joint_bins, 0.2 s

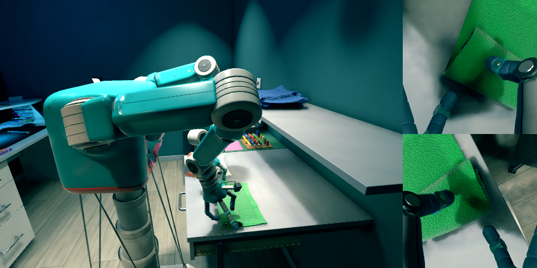R joints 100 33 -125 127 45 -55 -64, 361 -143 805, 35 1 -94, -90 -29 -34, 47, tips 0 -30 123, 96 0 109, 0 30 123, -96 0 108. L joints 113 13 -129 117 -124 44 128, 361 69 804, 34 0 -94, 91 -26 33, 47, tips 0 30 123, 96 0 108, 0 -30 124, -96 0 108. Torso joints 435. Base. Camera 273 -728 1298, 3 94 -33, 100 -5 -3

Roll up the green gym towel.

121 125 127 122 121 129 130 96 128 128 128 128 128 128 128 128 128 128 128 128 123 122 124 121 124 127 130 95 128 128 128 128 128 128 128 128 128 128 128 128 129 128 128 128
